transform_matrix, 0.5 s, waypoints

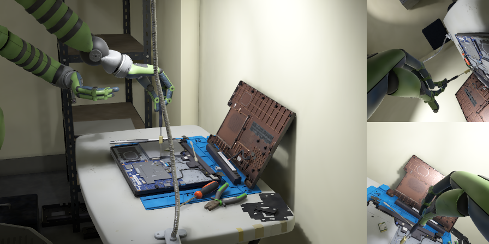R 645 -340 193, 36 3 -93, 93 9 36, 1, tips 17 33 146, 24 48 142, 6 50 141. L 532 -168 201, 90 -43 0, 43 90 1, 26, tips 15 -20 147, 23 -62 144, 7 -62 144. Camera 354 -1687 597, 25 92 -31, 97 -26 0
right matrix: -0.098 0.928 0.360 0.645 0.995 0.092 0.033 -0.340 -0.002 0.361 -0.932 0.193; gripper: 0.001; thumb: 0.017 0.033 0.146; index: 0.024 0.048 0.142; middle: 0.006 0.050 0.141
left matrix: 0.001 0.432 0.902 0.532 0.007 0.902 -0.432 -0.168 -1.000 0.006 -0.002 0.201; gripper: 0.026; thumb: 0.015 -0.020 0.147; index: 0.023 -0.062 0.144; middle: 0.007 -0.062 0.144

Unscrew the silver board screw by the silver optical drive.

right matrix: -0.327 0.882 0.339 0.644 0.945 0.304 0.120 -0.342 0.003 0.360 -0.933 0.188; gripper: 0.000; thumb: 0.017 0.047 0.145; index: 0.021 0.038 0.137; middle: 0.006 0.043 0.138
left matrix: 0.001 0.432 0.902 0.532 0.007 0.902 -0.432 -0.168 -1.000 0.007 -0.002 0.201; gripper: 0.027; thumb: 0.015 -0.020 0.146
